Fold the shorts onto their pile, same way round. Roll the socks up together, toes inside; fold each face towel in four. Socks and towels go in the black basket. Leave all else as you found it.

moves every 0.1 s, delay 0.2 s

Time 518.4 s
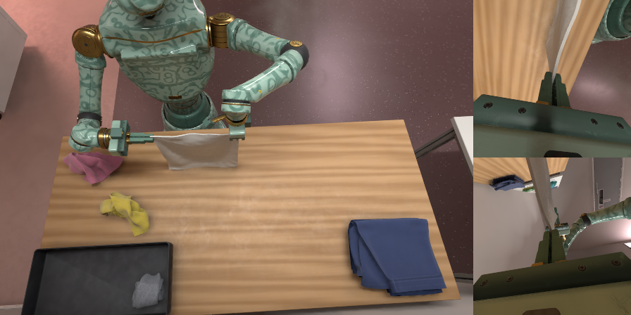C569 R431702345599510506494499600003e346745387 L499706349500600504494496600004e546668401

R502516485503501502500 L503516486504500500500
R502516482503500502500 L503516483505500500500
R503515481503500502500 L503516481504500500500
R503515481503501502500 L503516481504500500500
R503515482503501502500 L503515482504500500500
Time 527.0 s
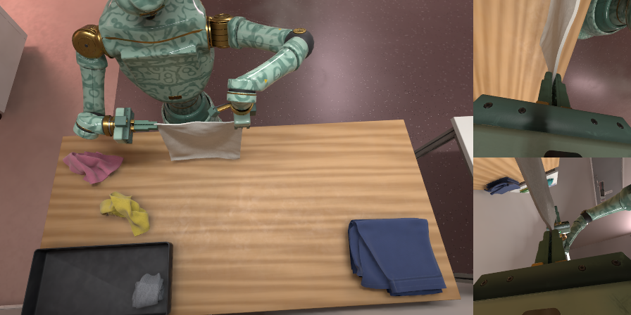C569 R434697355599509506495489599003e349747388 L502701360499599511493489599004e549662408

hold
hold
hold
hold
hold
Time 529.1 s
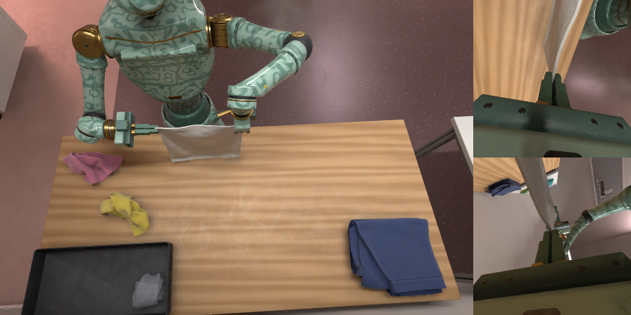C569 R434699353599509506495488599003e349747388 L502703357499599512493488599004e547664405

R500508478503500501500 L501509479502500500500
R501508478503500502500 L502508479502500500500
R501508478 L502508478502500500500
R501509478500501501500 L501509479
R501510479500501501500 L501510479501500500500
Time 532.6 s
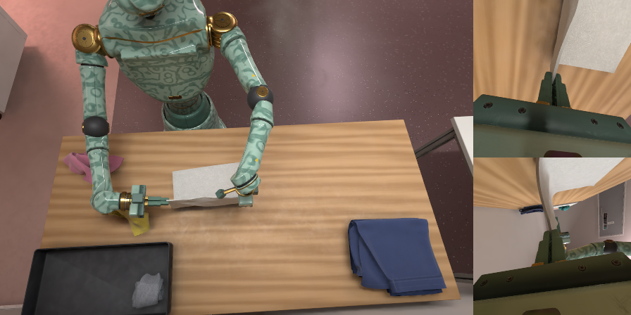C569 R438745301597525506492506599003e365725368 L505748305500600497494503600004e520692378

R498497506493497501500 L499497506494499499500
R498496509490496501500 L499496510491499499500
R498496511487495501500 L498496513490499499500
R498497512485494502500 L498497514489499499500
R497497512485494502500 L498498514488499500500
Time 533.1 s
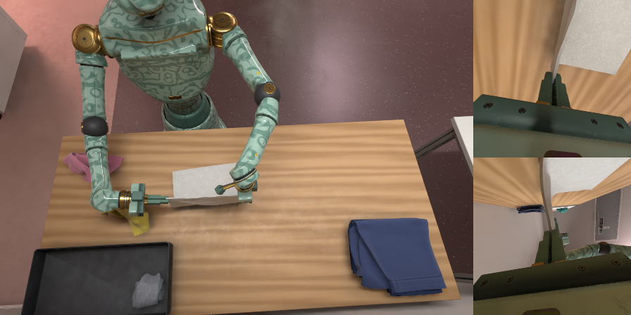C569 R437744303596527507489515598003e363727368 L505748307502599489493511599004e528692382

R497498513486494501500 L498498514488499500500
R498499513487494501500 L497498515489499499500
R497501514486494502500 L497500516490499499500
R497502515486493502500 L497502516491499499500
R497503515487493502500 L497503516491499499500
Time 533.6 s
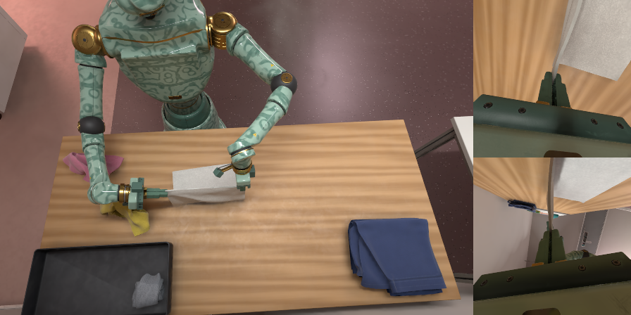C569 R436743309594532509478539589003e357731371 L504746314503595468491533594004e542693394

R497505516487493503500e492508508 L497504517491499499500
R497506517486494503500 L497506518491499499500
R497507517486493503500 L496508518490499499500
R497507516487493503500 L497508517490499499500
R498508515487493503500 L497508516491499499500
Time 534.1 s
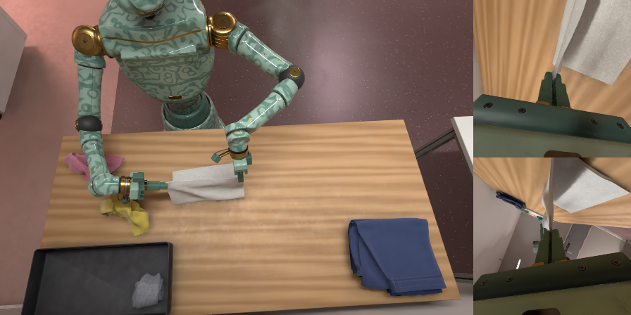C569 R434745316592538511467557575003e352735376 L502748322506588453490547588004e549696403

R498509515487493503500 L498509515492500499500
R498510515488493504500 L498511515493500499500
R498512515488493504500 L498512515493500499500
R498513514489493504500 L498513514493500499500
R499514514489493504500 L498514513493500499500
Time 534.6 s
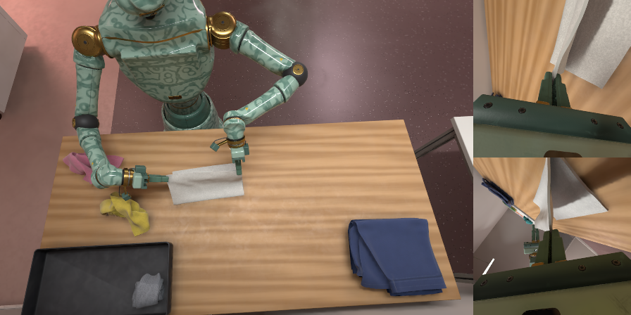C569 R433750325588547512454572553003e347737379 L501754332508578438490562578004e554701410

R499515513489493504500 L499515513493500498500
R499515512489494504500 L498515512494500499500
R499516511491494505500 L498515511495500499500
R498517510492494505500 L499517510495500499500
R498517509492495505500 L500518509495500499500
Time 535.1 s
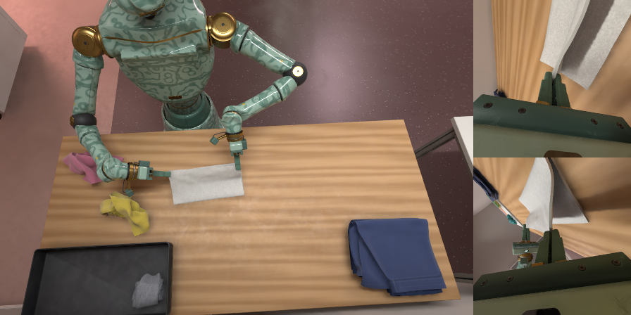C569 R433758332582555511444577531003e343739382 L500761338509570429491572569004e555707415

R499513507494496504500 L500514507e499506502
R500509505496497502500 L499509505498500500500
R500505502498498501500 L499504502
hold
hold
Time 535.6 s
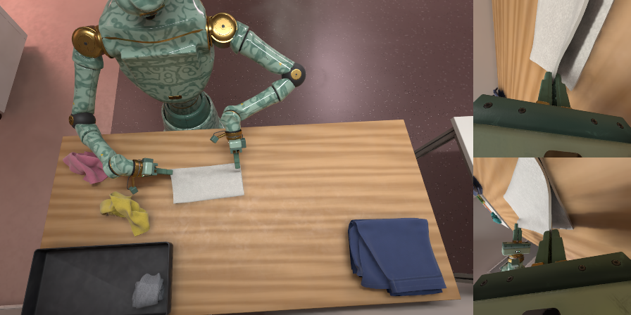C569 R432765336578562511437576518003e341740384 L499769342510565425492576565004e555711417

hold
R500502503 L500502502
R499506506 L500503504
R499508507 L500503505
R499507506 L499503506
R499507506 L499504505
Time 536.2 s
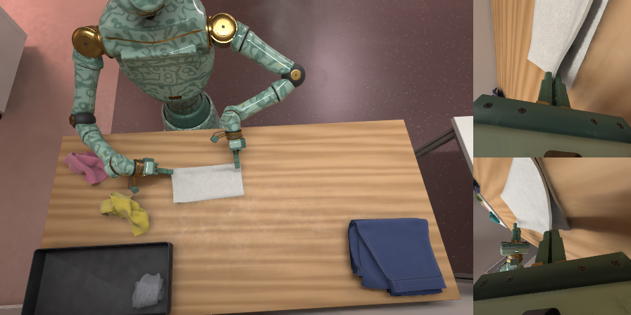C569 R432768337577563511436575516003e341741385 L499770343510565424492576564004e555712418

R499507506 L499504505
R500504504
hold
hold
hold
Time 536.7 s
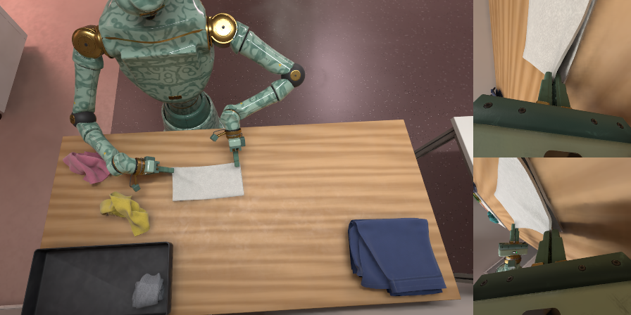C569 R432771340577563511436575516003e340742387 L499772346510565424492576564004e555713419

R500499501499500500514 L500498500500500500512
R500498501
R499498500500500500500 L500497501
R499498500
R496498500 L500499504
R493499500 L499499508
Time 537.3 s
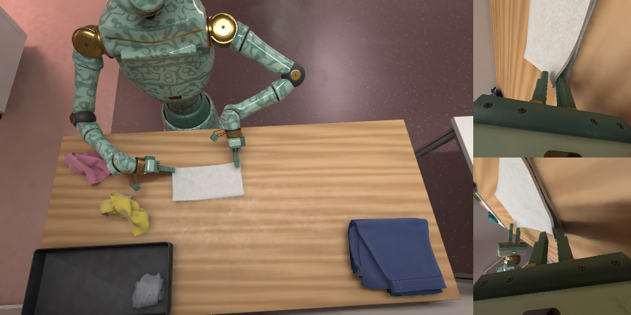C569 R432771340577563510436575516017e340742387 L499771346510565424492576564016e555712419

R489499499 L498498513
R487497499 L498497515
R485494499 L497495517
R484490498 L497493518
R486485498 L498488517
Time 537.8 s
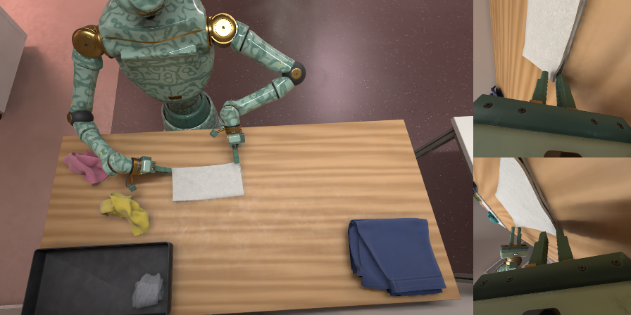C569 R427770340577563511436575516017e337741388 L498771350510565424492576564016e556712421

R491482499 L498484514
R495487500 L499489508
hold
hold
hold
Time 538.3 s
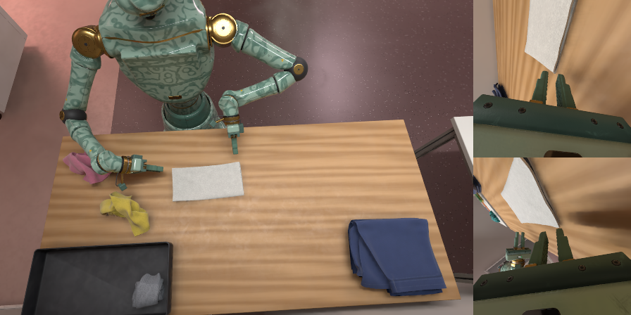C569 R421764339577563510436576516017e332738388 L497765358509565424491576564016e558711425

R502495500498500503503 L503495501502500500500
R504490499496500506506 L505491502504501501503
R507486497493500509500e505491488 L508487503507503503500
R510484497492500512505e508488484 L510485503509503504500
R512484496491500513500 L512484503509503504500
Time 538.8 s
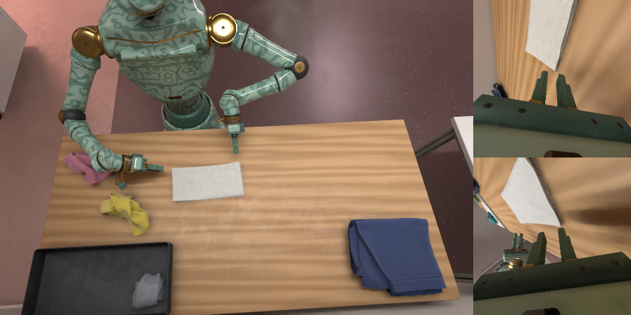C569 R422761339574566509433573514023e332736386 L498763358509567426492574566019e559709426

R514486496491500513504 L512484503509503504505
R516489496491500513500 L512484504509503504500
R518491496491500513504 L512484503510503504500
R518494496491500513500 L512486503510504504500
R519496496492500513503 L512486503509504503505
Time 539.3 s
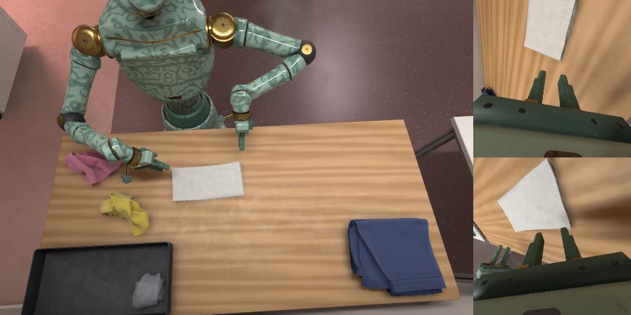C569 R429754336557582497418557503032e338729376 L504755360500578438491562578024e563698434

R522499497493499513500 L513486503510503502500
R524501497495499513504e533478482 L514487503511502501503
R527503497495498513500e536471482 L515487501511503500500
R529503497495498513503e539467483 L515487500510503500504
R532505497495498513500e545467486 L515488500511503500500
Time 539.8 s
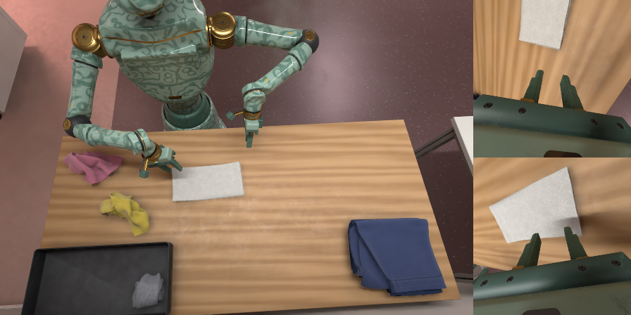C569 R439753335538591486408538496043e353719366 L511749361493587452493548588032e565692440

R533507497496498513503e551472493 L515489500511503500503
R536508497496498513500e557474499 L515489499511503500500
R537509497495499512500e559481506 L515489499510503500500
R531509498496499509500e550490510 L512491499508502500500
R522507499497499506500 L508493499506501500500
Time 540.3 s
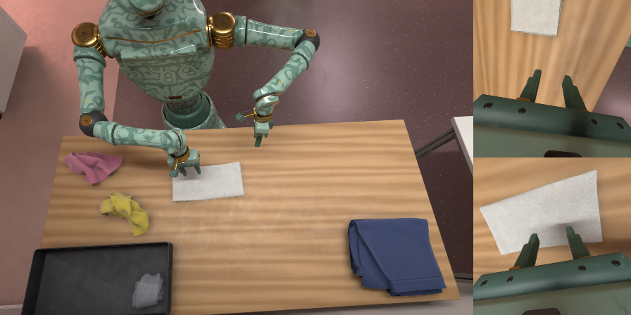C569 R457757332513597479401511490049e379703360 L520742361491596473499527596039e564689437

R511504500499499503500
hold
hold
hold
R500503500
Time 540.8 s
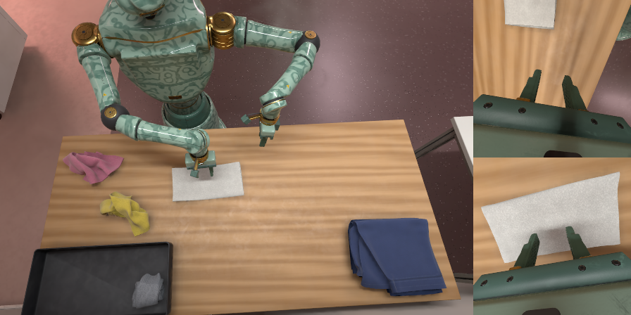C569 R467760332503597475401500488049e396700364 L523739360491598482502519598039e564689434

R501506498
R502510498
R503512498
R503512497
R502513497
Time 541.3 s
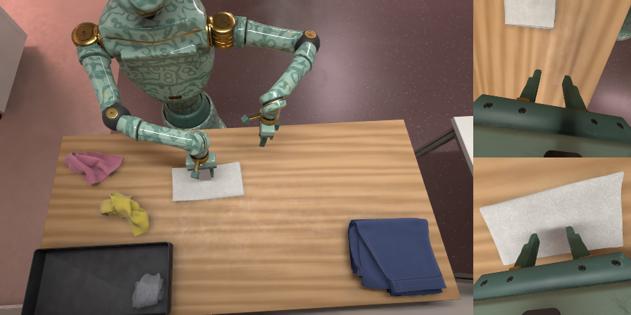C569 R467763331503597475401500489049e396701365 L523739360491598482501519598039e564689434

R501513498
R501513498
R500513498
R500513498
R500510498
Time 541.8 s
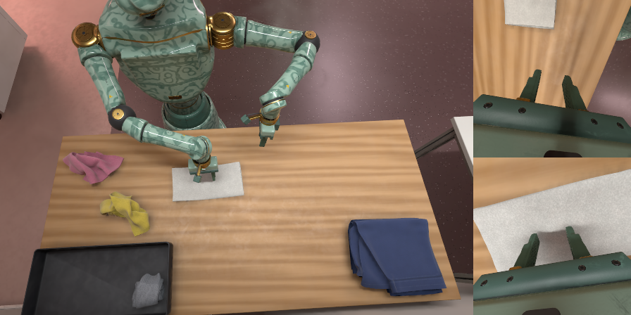C569 R469770329503597475401500488049e399706367 L523739360491598481501519598039e564689434

R500507499
hold
hold
hold
R500501500500500500493
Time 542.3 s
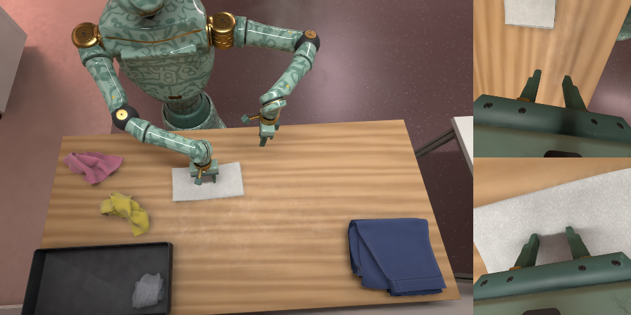C569 R469775329503597475401501488049e400708369 L523739360491598481501519598039e564689434

hold
hold
hold
R500500500499500500496
hold
